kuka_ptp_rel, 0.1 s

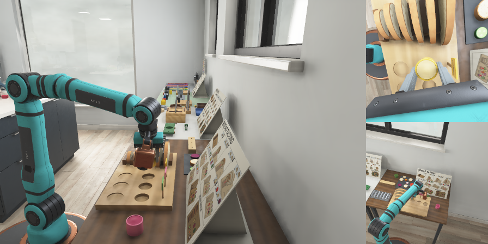R joints 38 -3 105 14 85 67, 520 -284 97, 7 25 -96, 96 -28 0, 49. Base. Camera 318 -1196 520, 34 90 -27, 94 -35 1

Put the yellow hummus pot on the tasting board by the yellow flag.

PTP_REL {A1 0.05, A2 0.07, A3 0.51, A4 0.01, A5 -0.55, A6 -0.19}
GRIP(44.6)
